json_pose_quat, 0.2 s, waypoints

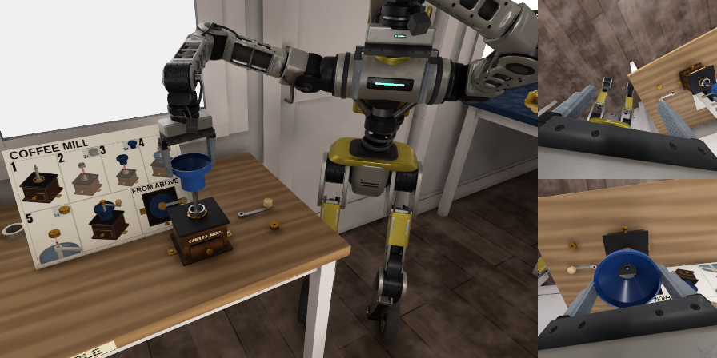R 417 -448 241, 0 0 -100, 75 -66 0, 99. L 403 -26 442, 0 0 -100, 0 -100 0, 110. Base. Camera 1094 -90 637, -84 -20 -50, -24 97 0
{"right": {"position": [0.417, -0.448, 0.241], "rotation": [0.001, -0.911, -0.413, -0.001], "gripper": 0.099}, "left": {"position": [0.403, -0.026, 0.442], "rotation": [0.000, 1.000, 0.000, 0.000], "gripper": 0.110}, "base": [0.000, 0.000, 0.000]}

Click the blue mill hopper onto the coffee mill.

{"right": {"position": [0.417, -0.448, 0.198], "rotation": [0.001, -0.876, -0.483, -0.001], "gripper": 0.089}, "left": {"position": [0.403, -0.026, 0.441]}}
